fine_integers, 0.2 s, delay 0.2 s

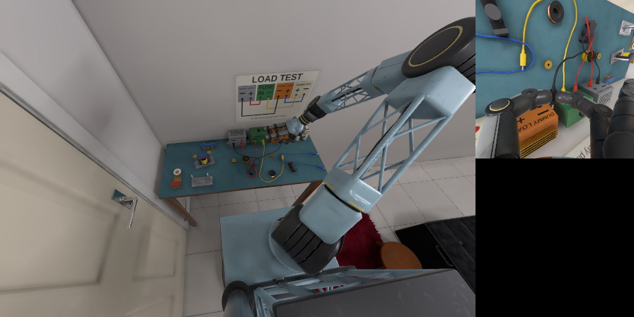R 605 -150 909, 2 52 -86, 8 85 52, 4, tips 0 -17 158, 30 123 158, 0 11 160, -30 126 156. Camera 12 194 1666, 55 -8 -83, -15 -99 0
60465,-15002,90926,1316,30215,8446,436,0,-1696,15799,3034,12341,15821,0,1070,15985,-3035,12608,15563

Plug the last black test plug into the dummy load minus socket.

62222,-15808,85763,264,30104,8929,0,0,-207,14850,3034,12560,15665,0,-1187,14488,-3034,12631,15541
